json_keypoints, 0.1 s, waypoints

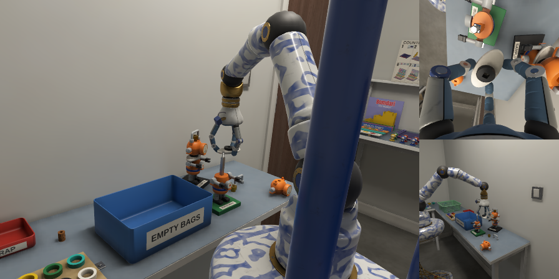R 576 -112 980, -2 -1 -100, 100 8 -2, 53, tips 0 -36 147, 30 17 146, -30 17 146. Base. Camera -282 422 1305, 85 -45 -28, -46 -89 6
{"arm": {"points": [578.2, -110.4, 1099.7, 539.3, -115.2, 980.5, 612.4, -109.1, 979.0], "thumb": [0.0, -35.6, 146.6], "index": [29.7, 17.1, 145.9], "middle": [-29.5, 17.4, 145.9]}, "base": [0.0, 0.0, 0.000]}

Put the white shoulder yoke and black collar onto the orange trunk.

{"arm": {"points": [558.8, -85.8, 1132.4, 527.0, -92.4, 1013.2, 585.0, -81.1, 1011.7], "thumb": [0.0, -30.9, 145.6], "index": [26.2, 13.7, 144.9], "middle": [-26.6, 14.3, 145.1]}, "base": [-0.1, 0.8, 0.000]}
